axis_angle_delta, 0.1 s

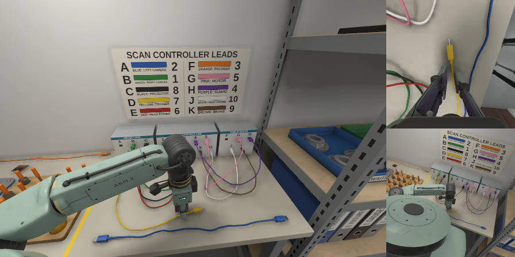R 546 -8 10, 1 0 -100, -100 -10 -1, 15. Base. Camera 246 -10 490, 86 -10 -49, -11 -99 0

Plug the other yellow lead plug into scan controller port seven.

position: 0.1 0.0 0.1; rotation: 0.62 0.68 0.40 0.1; gripper: 1.7
base: 0.0 0.0 0.0
